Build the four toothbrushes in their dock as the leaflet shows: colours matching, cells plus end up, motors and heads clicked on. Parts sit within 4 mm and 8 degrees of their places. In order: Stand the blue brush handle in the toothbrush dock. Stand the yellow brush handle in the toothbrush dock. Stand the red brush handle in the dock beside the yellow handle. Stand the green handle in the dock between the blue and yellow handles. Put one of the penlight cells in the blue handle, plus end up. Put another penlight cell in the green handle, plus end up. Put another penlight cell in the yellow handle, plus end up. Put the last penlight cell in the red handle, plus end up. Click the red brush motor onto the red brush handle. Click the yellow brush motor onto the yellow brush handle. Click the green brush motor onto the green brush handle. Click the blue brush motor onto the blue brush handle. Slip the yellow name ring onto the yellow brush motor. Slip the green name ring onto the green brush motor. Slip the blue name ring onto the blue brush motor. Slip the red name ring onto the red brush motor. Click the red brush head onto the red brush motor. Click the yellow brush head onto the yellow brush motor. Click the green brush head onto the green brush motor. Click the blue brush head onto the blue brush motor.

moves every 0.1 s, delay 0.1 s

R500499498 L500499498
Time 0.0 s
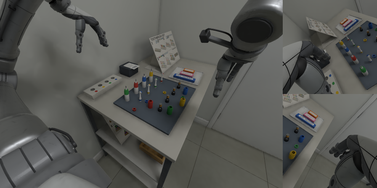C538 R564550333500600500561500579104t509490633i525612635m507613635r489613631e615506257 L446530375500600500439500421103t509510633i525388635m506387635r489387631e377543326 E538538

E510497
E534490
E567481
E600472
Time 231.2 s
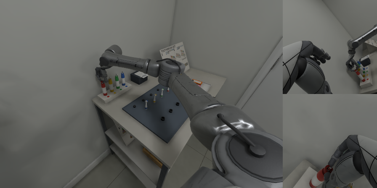C537 R430597418493599490418500557007t517534623i519567624m507547574r489545566e530553362 L382541305521575562471566430103t509510633i525388635m506387635r489387631e370603236 E468537

R501505499
R501503499
hold
hold
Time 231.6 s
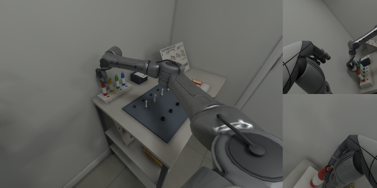C537 R430599418493599490418500557007t517534623i519567624m507547574r489545566e530554362 L382541305521575562471566430103t509510633i525388635m506387635r489387631e370603236 E468537

R501499499t500502499i500498499
Rt500501500i500499500
R501498499t500499500i500501500
hold
Rt500499500i500501500
Rt500499500i500501500
Rt499496500i499504500
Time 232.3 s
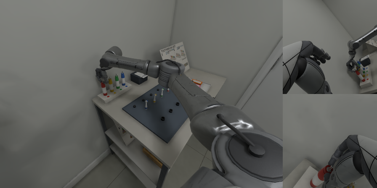C537 R430599418493599490418500557009t517532623i519568624m507547574r489545566e530554361 L382541305521575562471566430103t509510633i525388635m506387635r489387631e370603236 E468537

R501498499t499494500i499506500m500500503r500499502
R501493499m500500504r500499504
R502486499t500498499i500503499m500500505r500499504
R509478500r500500503
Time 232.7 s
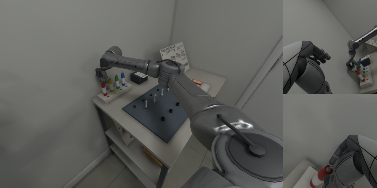C537 R430597418493599490418500557017t516527623i518574624m507547577r489544568e530553362 L382541305521575562471566430103t509510633i525388635m506387635r489387631e370603236 E468537

R519474501r500500502
R534475504499499501500
R547480506498499501500m499500501
R553485508498499501500e539492500
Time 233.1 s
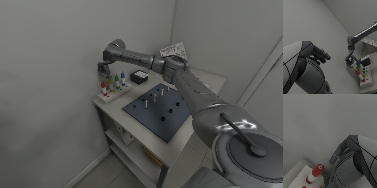C537 R438588419493599490417500556017t516527622i518574623m507547579r489544571e537549362 L382541305521575562471566430103t509510633i525388635m506387635r489387631e370603236 E468537

R555488508498499501500
R556490508498499501500
R556491508
R555493508499498501500
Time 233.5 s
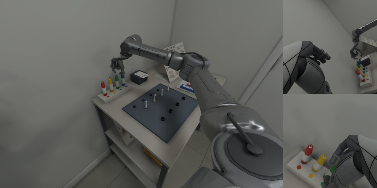C537 R460583422491599488417499555017t516527622i518574623m506547580r489544571e556547361 L382541305521575562471566430103t509510633i525388635m506387635r489387631e370603236 E468537

R554494507
R549496506498499500500
R540498505498499500500e518494494
R527500504e510496497
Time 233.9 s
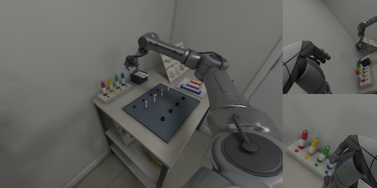C537 R485581426490599487416499554017t516527622i518574623m506547580r489544571e573544357 L382541305521575562471566430103t509510633i525388635m506387635r489387631e370603236 E468537

R515501502499500500500
R506501499499500500500
hold
R501499499
